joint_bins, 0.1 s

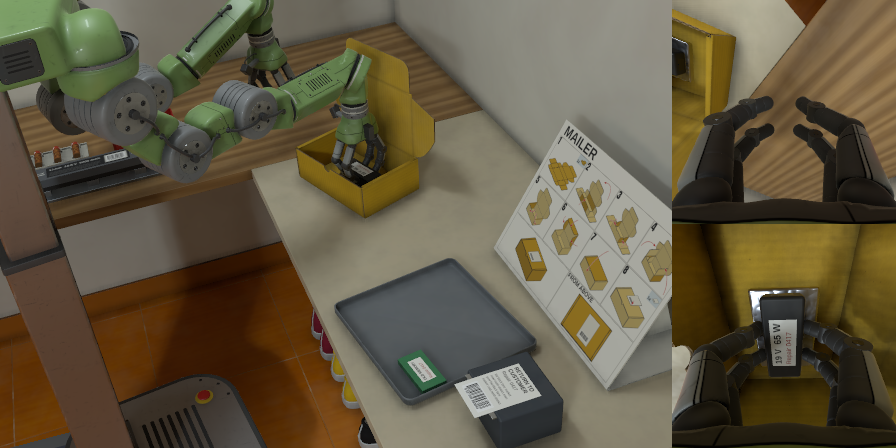R joints -23 36 41 10 34 -106 44, 608 30 40, -1 0 -100, 97 22 -1, 39, tips 19 -28 146, 18 27 146, -18 27 146, -18 -28 146. L joints 9 -15 83 50 60 -148 -6, 512 269 151, 9 2 -100, -55 84 -3, 24, tips 19 20 147, 18 -20 146, -18 -19 146, -18 20 146. Torso joints 697. Base. Camera -62 -1528 1134, 29 75 -59, 90 -42 -10

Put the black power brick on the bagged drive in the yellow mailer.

128 128 128 128 128 128 128 93 128 125 128 128 130 128 128 131 128 128 126 128 128 128 128 128 128 128 128 49 128 128 128 128 128 128 128 128 128 128 128 128 128 128 128 128
